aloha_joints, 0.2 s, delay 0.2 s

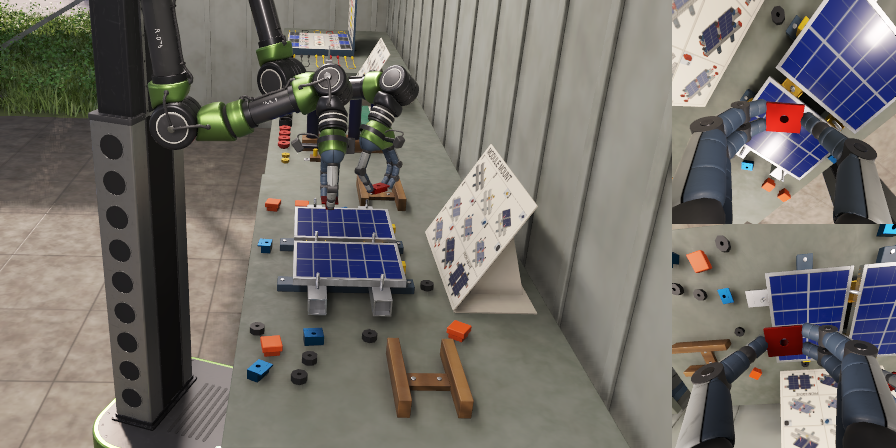R joints -16 -1 113 -41 -104 -108, 457 -186 254, 0 0 -100, -36 93 0, 35, tips 0 -26 145, 12 26 147, -12 26 146. L joints -16 13 91 39 -108 78, 510 29 219, 12 -4 -99, -60 -80 -4, 35, tips 0 27 145, 12 -25 146, -12 -25 146. Torso joints 837. Base. Camera 888 -1573 845, -26 87 -41, 95 31 5
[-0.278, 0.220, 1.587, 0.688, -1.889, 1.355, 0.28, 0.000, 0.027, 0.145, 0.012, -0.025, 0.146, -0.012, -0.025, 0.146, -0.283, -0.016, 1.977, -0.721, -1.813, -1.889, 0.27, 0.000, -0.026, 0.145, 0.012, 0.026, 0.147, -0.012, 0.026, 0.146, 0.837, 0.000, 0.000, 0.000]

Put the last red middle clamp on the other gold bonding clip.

[-0.359, 0.398, 1.088, 0.474, -1.946, 0.772, 0.16, 0.000, 0.012, 0.141, 0.012, -0.013, 0.143, -0.012, -0.012, 0.142, -0.282, -0.015, 1.976, -0.721, -1.813, -1.889, 0.16, 0.000, -0.011, 0.140, 0.012, 0.012, 0.143, -0.012, 0.012, 0.142, 0.837, 0.000, 0.000, 0.000]
